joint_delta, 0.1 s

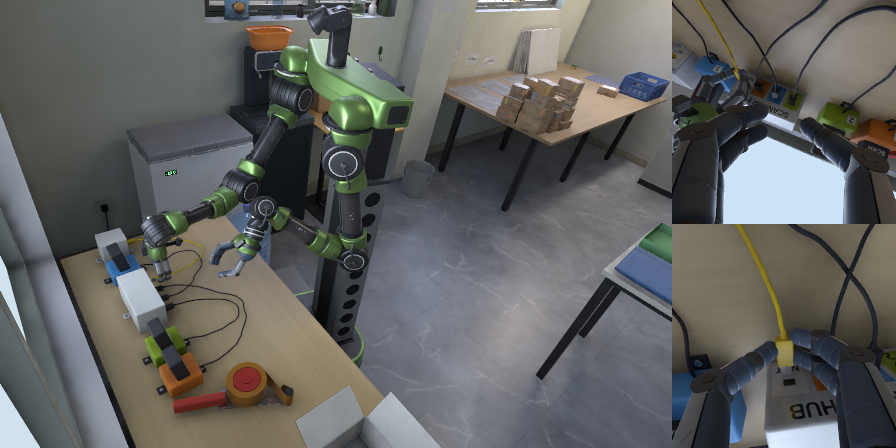R joints -33 39 58 -35 -106 -80, 607 62 850, -3 8 -100, -26 96 9, 10, tips 0 -13 144, 12 14 146, -12 14 146. L joints -23 -19 141 -43 -103 -49, 437 181 951, 74 -8 -67, -20 92 -33, 30, tips 0 24 145, 12 -23 146, -12 -23 146. Torso joints 599. Base. Camera 600 1173 1906, -39 -70 -60, -91 40 13

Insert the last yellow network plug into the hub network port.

R499513480498508497490t500526486i500475488m500477488 L501500500502500500501t500500500i500500500m500499500 B500500500
